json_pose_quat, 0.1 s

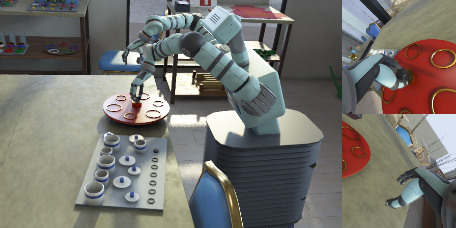R 558 -333 151, 0 0 -100, 100 9 0, 57, tips 13 4 105, 17 74 105, 3 74 105. L 557 -73 89, 0 0 -100, -64 -77 0, 24, tips 12 -21 104, 18 -58 105, 3 -56 105. Base. Camera 676 1303 765, -17 -86 -48, -99 16 7
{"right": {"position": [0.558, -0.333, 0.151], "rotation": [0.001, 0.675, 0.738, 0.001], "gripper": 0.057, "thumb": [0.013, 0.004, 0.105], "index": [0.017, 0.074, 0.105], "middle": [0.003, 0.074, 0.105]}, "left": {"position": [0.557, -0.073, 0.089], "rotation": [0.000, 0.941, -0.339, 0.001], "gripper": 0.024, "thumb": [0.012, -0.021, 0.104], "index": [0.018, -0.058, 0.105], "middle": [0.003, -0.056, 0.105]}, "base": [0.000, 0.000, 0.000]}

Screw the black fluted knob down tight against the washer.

{"right": {"thumb": [0.013, 0.004, 0.104]}, "left": {"position": [0.557, -0.072, 0.089], "rotation": [0.003, 0.890, -0.455, -0.003], "gripper": 0.009, "thumb": [0.014, -0.039, 0.099], "index": [0.018, -0.045, 0.101], "middle": [0.003, -0.048, 0.102]}}
